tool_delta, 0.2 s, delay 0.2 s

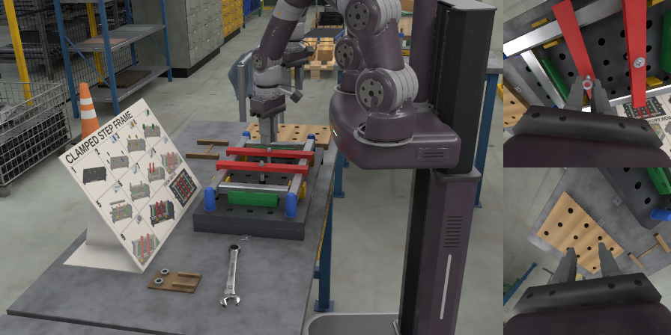R 119 464 1686, 0 100 0, -76 0 -65, 42. L 30 524 1376, 0 100 0, -67 0 -74, 19. Base. Camera 643, -1 40 91, 100 3 0

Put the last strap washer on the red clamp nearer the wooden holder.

R500500500500500500500 L500502501500500500490 B500500500
